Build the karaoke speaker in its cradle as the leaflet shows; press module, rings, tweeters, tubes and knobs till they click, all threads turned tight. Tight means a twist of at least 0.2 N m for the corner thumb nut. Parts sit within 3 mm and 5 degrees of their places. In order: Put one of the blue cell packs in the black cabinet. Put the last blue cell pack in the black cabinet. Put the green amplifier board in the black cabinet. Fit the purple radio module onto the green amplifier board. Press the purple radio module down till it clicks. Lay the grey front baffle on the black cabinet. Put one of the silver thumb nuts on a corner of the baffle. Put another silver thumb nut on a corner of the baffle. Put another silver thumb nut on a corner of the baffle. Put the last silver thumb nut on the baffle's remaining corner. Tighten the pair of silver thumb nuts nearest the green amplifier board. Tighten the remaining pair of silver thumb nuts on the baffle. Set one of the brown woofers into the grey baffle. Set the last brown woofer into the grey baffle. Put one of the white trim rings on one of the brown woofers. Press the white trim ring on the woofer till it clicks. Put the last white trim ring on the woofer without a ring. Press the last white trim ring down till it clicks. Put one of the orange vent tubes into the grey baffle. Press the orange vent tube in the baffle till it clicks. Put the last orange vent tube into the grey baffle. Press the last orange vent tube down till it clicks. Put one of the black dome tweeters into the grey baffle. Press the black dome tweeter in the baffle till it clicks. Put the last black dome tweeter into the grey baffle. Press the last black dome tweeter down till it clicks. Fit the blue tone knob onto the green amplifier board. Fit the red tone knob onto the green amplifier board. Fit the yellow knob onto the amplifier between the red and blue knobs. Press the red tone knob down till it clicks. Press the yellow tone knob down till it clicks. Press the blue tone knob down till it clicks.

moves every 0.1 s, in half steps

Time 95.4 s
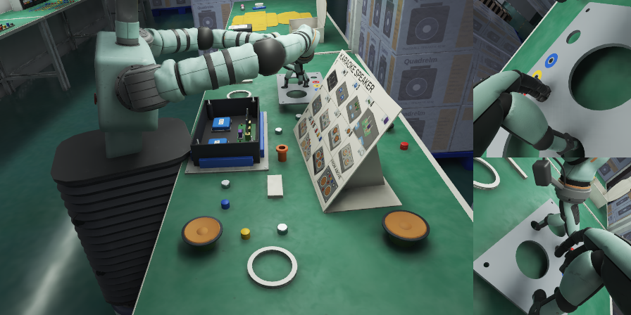C533 R546625559500600500506500600035t512507593i513572594m505537562e512572471 L547645590496600500400496506055t513495605i517428605m504427605e458596621

R497412497 L466442466
R497436497 L446450438
R497464497 L431452425
R497486497 L425452416500500500500
L423456412
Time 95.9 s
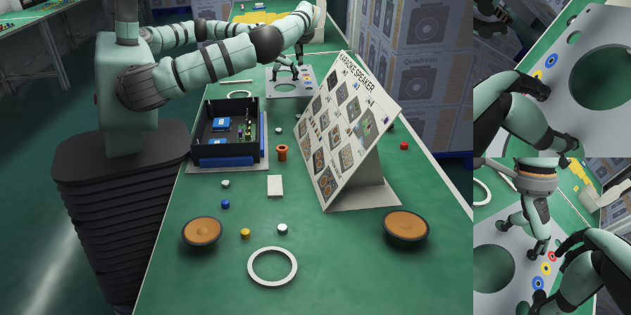C533 R546610559500600500506500600035t512507593i513572594m505537562e511566471 L533632575497600501400497505055t512495605i517428605m504427605e455588625

L422460414
L421466412
L419472411500500500500
L418478409
L416484408
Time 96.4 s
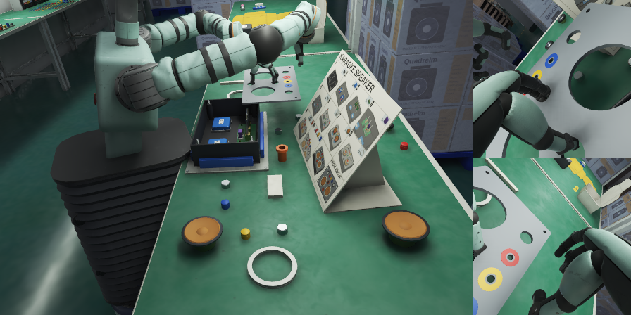C533 R546611559500600500506500600035t512507593i513572594m505537562e511566471 L512624551497600501400497505055t512495605i517428605m504427605e460580621

L418490409
L418494409
L419498408
L418502409
L419508414
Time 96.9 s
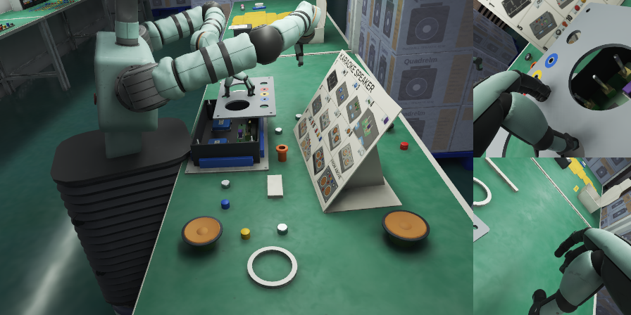C533 R546611559500600500506500600035t512507593i513572594m505537562e511566472 L490624526497600501400497505055t512495605i517428605m504427605e472570601

L426514420501500499500
L443516438e523492414
L459514456
L478506480499500501500
L491498495
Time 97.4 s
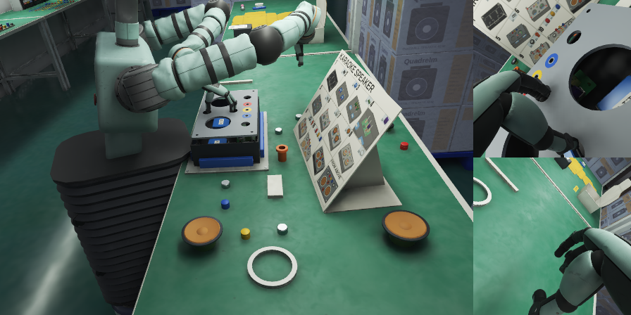C533 R546611558500600500506500600035t512507593i513572594m505537562e511566472 L477629511498600502400497505055t512495605i517428605m504427605e477566580

hold
hold
hold
hold
L499496501
hold
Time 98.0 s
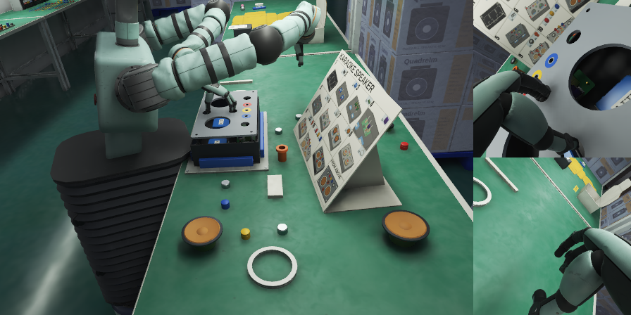C533 R546611558500600500506500600035t512507593i513572594m505537562e511566471 L476629511497600502400497505055t512495605i517428605m504427605e477566580

hold
hold
L497498500
L497500503499500499500
L497500503
L497500503
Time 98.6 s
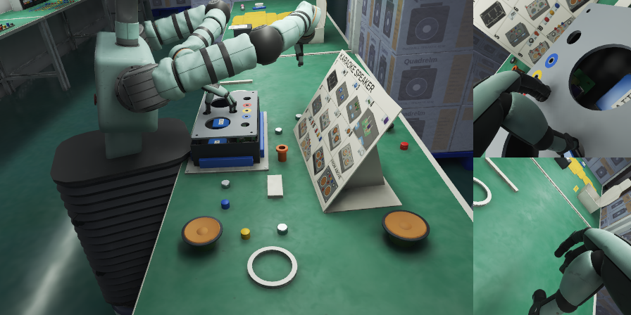C533 R546611559500600500506500600035t512507593i513572594m505537562e511566471 L476629512497600501400497505055t512495605i517428605m504427605e477567580

L496500502499500499500
L496500502
hold
hold
hold
L497496500
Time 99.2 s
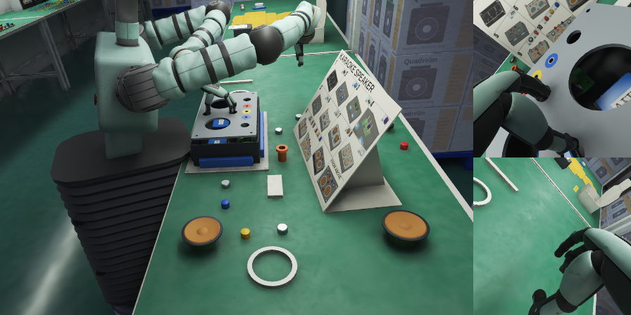C533 R546611559500600500506500600035t512507593i513572594m505537562e511566471 L476630512498600500400498505055t512495605i517428605m504427605e478567581

L496498502500498500500
L496502502t500486499i502509499m498505499
L497504500
L499506499
L496508499
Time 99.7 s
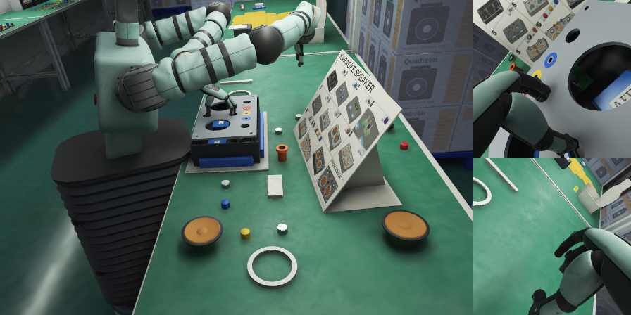C533 R546611559500600500506500600035t512507593i513572594m505537562e511566471 L476632512497600500400497504055t512495604i518428605m504428605e478568580

hold
hold
hold
L499496501
L500496503
L499496501
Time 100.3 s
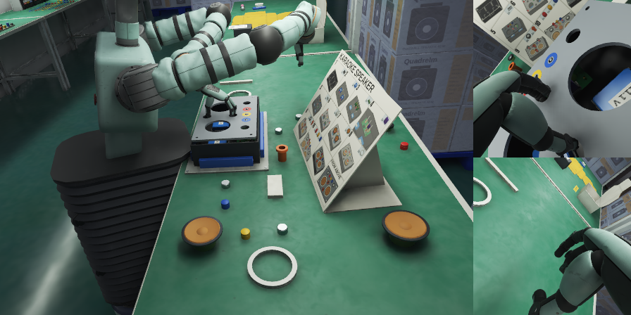C533 R546611558500600500506500600035t512507593i513572594m505537562e511566471 L476633512497600500400497504055t512495604i518428605m504428605e478569581

L494496500
hold
L496498499
hold
L497496497
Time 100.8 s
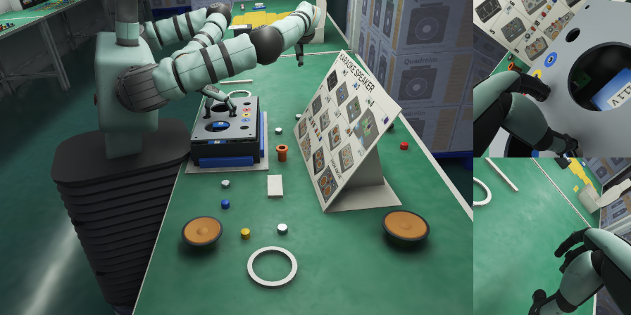C533 R546611559500600500506500600035t512507593i513572594m505537562e511566471 L476633512497600500400497505055t511495604i518428605m504427605e478569580

L499496499t502486499i501508500
L499496499
L500496500
hold
L499496501
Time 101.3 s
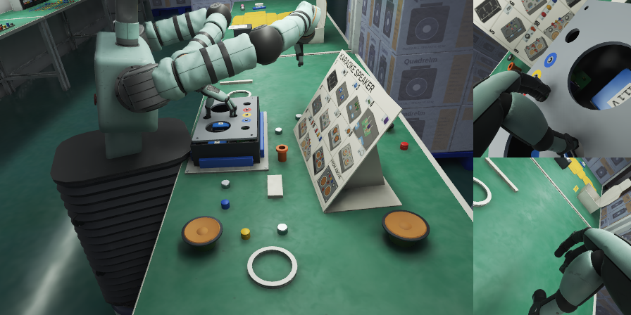C533 R546611559500600500506500600035t512507593i513572594m505537562e511566471 L476634512497600500400497504055t512495604i518427605m503427605e478569580

L499496501
L497498503
hold
hold
L496496499
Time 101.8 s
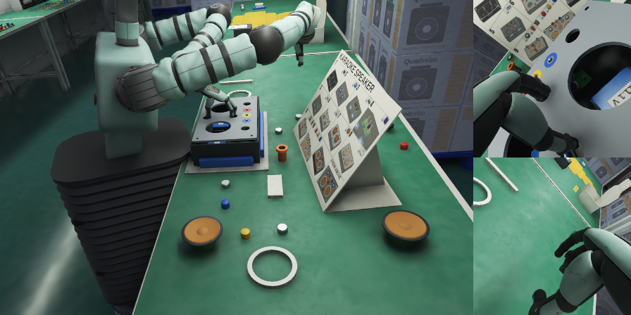C533 R546611558500600500506500600035t512507593i513572594m505537562e511566471 L476634512497600500400497505055t512495604i518427605m504427605e478570580

hold
hold
L497504500501500499500
L497512500504500498500
L497508500
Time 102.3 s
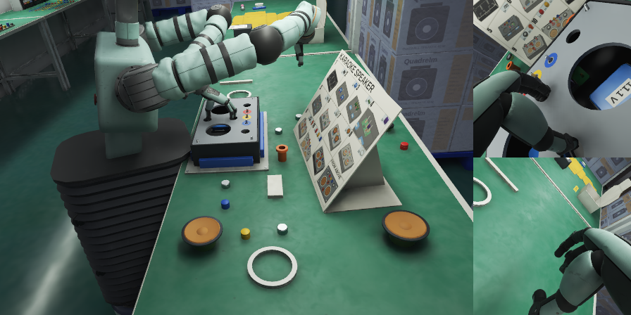C533 R546611559500600500506500600035t512507593i513572594m505537562e511566471 L476636512498600502400497505055t512495604i518427605m503428605e478570579

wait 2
L497498500t501493500i501504500m499503500
Lt500501500i500501500m500501500
Li500499500m500499500
Lt500501500i500498500m500498500
Lt500502500i500498500m500497500
Lt500503500i500497500m499497500
Lt500505500i501494500m499493500
Li501494500m499493500
Lt500502500m499494499
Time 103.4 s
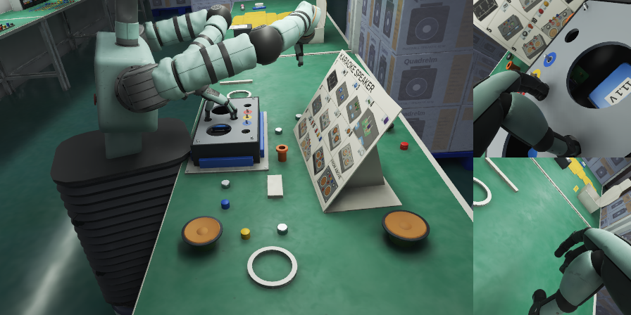C533 R546611559500600500506500600035t512507593i513572594m505537562e511566471 L476636512498600502400498505068t512501604i517419605m504421605e478571579

Li501498500m499495499
hold
L499494501m499496500
L499490501m499496500
L500488500i501501501
L497488500
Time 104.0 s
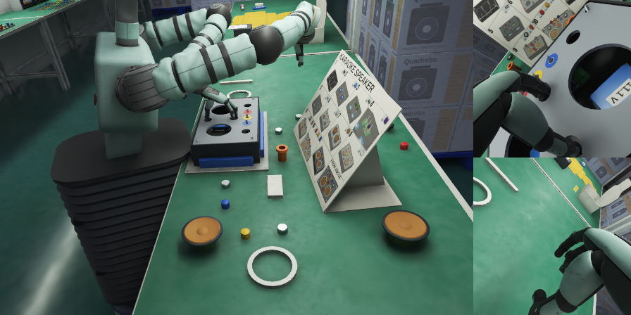C533 R546611559500600500506500600035t512507593i513572594m505537562e511566472 L476635512498600502400498505071t512502604i518418605m503417605e478569579

L497488500i500502500m499500500
L497488500m500502500
L497490500i499502500m500503500
Lm501503500
L499496499
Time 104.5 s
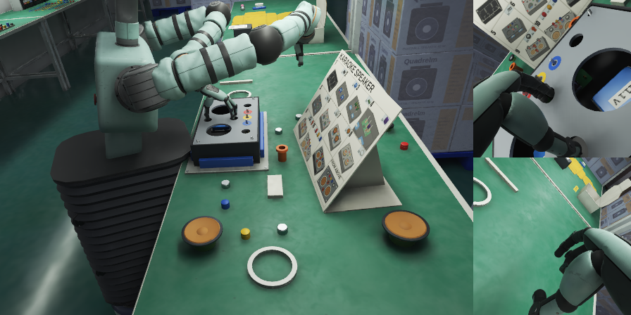C533 R546611559500600500506500600035t512507593i513572594m505537562e511566471 L476633512498600502400498505069t512502604i518421606m503419605e478568579

hold
L497496500i500499500
hold
R497496486 L497484500t501494500i500504499m500505500e499502510
R494496462 L497462500i500509500e495486512
R495496435 L514454502500508500500t500494500i500504500m500505500
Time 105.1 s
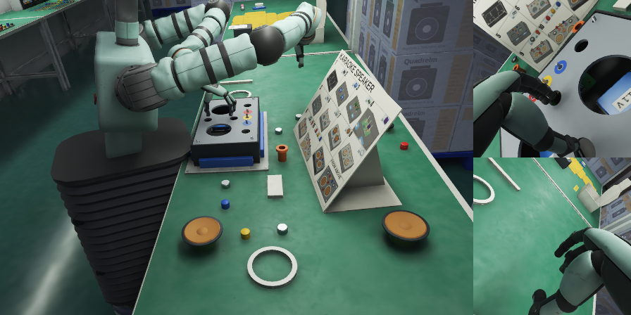C533 R546611553500600500506500600035t512507593i513572594m505537562e511565467 L476628512498600502400498506059t513497604i517426605m504424605e477566580

R493498411e501490416 L541462506500522500500t500495500i500504500m500505500
R493498411 L571476512500534500500i500502500m500501500
R495498429 L594488519499544499500t500492500i500505500m500502500
R497498456 L606496525497550497500t500498500i500501500m500501500
R497496483 L610500526497552497500t500494500i500504500m500503500
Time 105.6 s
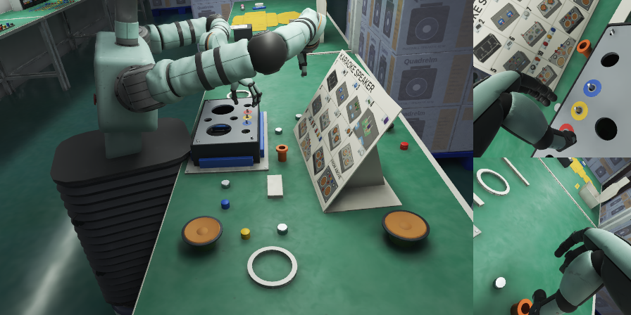C533 R545611535500600501506499600035t512507593i513572594m505537562e511563447 L500624517498600502409497542048t513490604i517430605m504428605e474582599

L607512523497552497500t500502500i500499500m500502500
L604528520497550497500
L593546518497546497500
L577564514497538497500
L557568509497528497500
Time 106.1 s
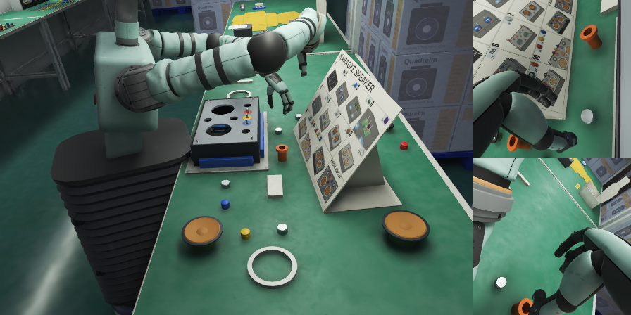C533 R545611535500600500506500600035t512507593i513572594m505537562e511563447 L526636522499600501435499576049t513491604i517429605m504429605e471599601

L534558504497518497500
L514536502499510499500
L503512500
L499500499
hold
hold
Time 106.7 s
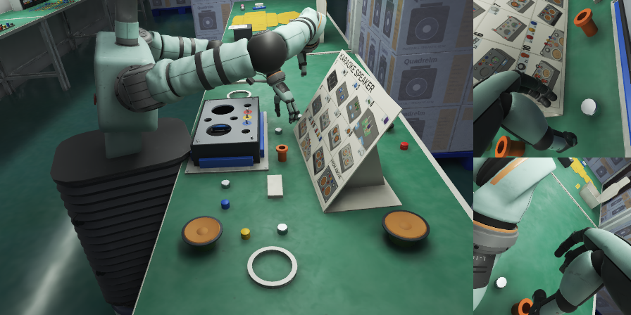C533 R545611535500600500506500600035t512507593i513572594m505537562e511563447 L529643522500600500440500580049t513492604i517429605m504429605e470605598

hold
hold
hold
R497496503
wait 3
L480510487t500494500i500505500m500505500
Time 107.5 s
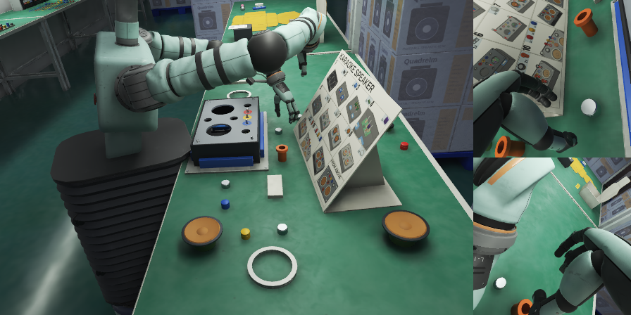C533 R545611535500600500506500600035t512507593i513572594m505537562e511563448 L529643522500600500440500580049t513491604i517430605m504430605e470605598

L462526473
L467538477i500505500m500505500
L478538485t500496500i500505500m500505500
R497498500 L487524493t500496500i500505500m500505500
Lt500496500i500505500m500505500
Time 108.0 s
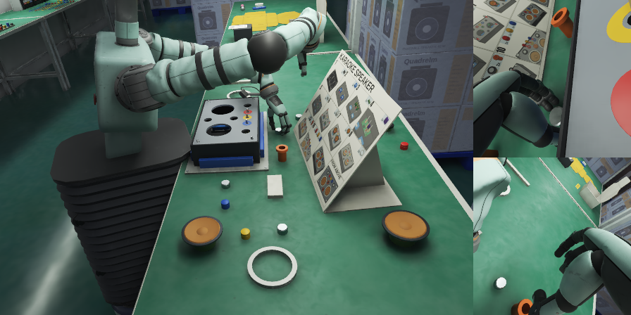C533 R545611535500600500506500600035t512507593i513572594m505537562e511563448 L523652517500600500440500580033t513484604i517438605m504438605e469611597

L497498500t500496500i500505500m500505500
Lt500496500i500505500m500505500
Lt500496500i500505500m500505500
Lt500496500i500505500m500505500
Lt500496500i500505500m500505500
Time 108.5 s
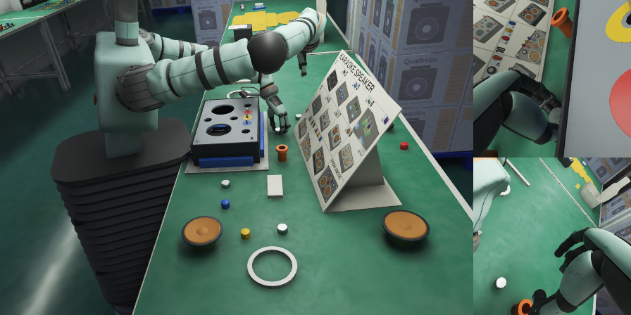C533 R545611535500600500506500600035t512507593i513572594m505537562e511563447 L523652517500600500440500580021t513479605i517445606m504445605e469611597

Lt500501500i500506500m500505500
Lt500497499i500502499m500500499
Lt500490498i500504498m500501499
Lt501484496i500506498m500502499
Li500507498m500503499
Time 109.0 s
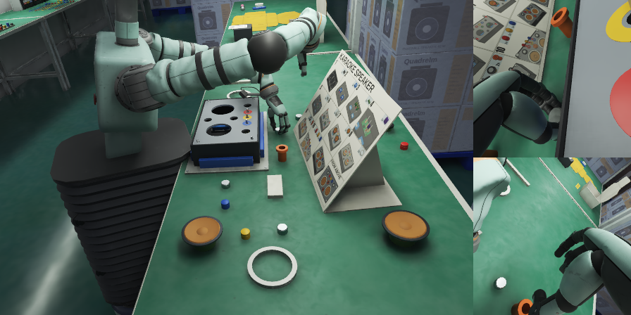C533 R545611535500600500506500600035t512507593i513572594m505537562e511563447 L523652517500600500440500580018t513477604i518447605m504446605e469611597

L497492500i500509497m500505498
L497472503m500506498
L493450507499496499500
L481438523500486500500
L470434543500474503500e489470544
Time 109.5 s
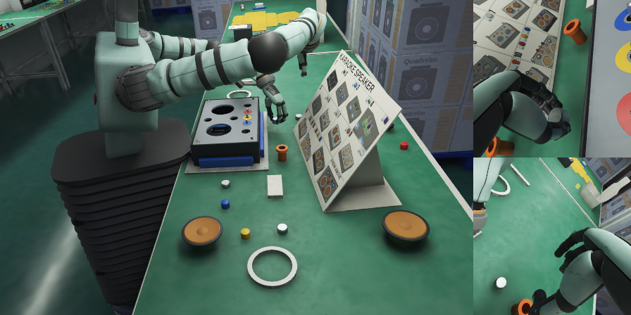C533 R545611535499600500506500600035t512507593i513572594m505537562e511563447 L520641521500600500434500575017t513477604i518448605m504446605e469606601

L462424558499464501500
L454420567497458503500
L446436578497454503500
L445460583497450503500
L451484570499456504500
